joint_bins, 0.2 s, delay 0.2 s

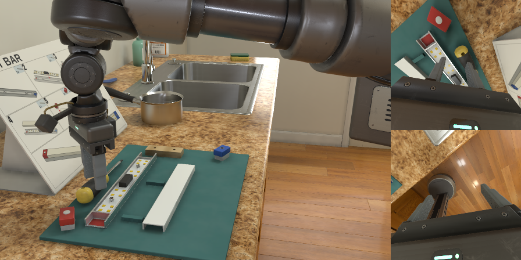R joints -20 137 38 119 -73 41 149, 409 -376 313, 0 0 -100, 0 -100 0, 110. L joints 105 45 -117 94 -73 9 26, 542 374 62, 0 0 -100, 93 -38 0, 47. Torso joints 777. Camera -13 859 427, 52 -78 -35, -83 -55 0

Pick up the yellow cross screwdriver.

128 128 128 128 128 128 129 255 124 126 132 120 126 128 169 108 128
